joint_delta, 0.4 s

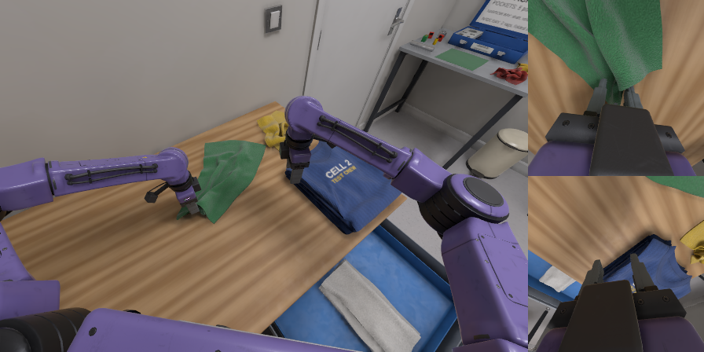R joints 83 16 99 78 -59 -117 -5, 543 -21 983, 0 0 -100, 97 25 0, 51. L joints 103 63 53 110 -71 -77 12, 454 300 860, -1 0 -100, -82 -58 0, 34. Torso joints 779. Base. Head 8 52. Camera 125 11 1488, 61 8 -79, 14 -99 0

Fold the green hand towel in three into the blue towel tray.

L514509499520500489515516 B500500500
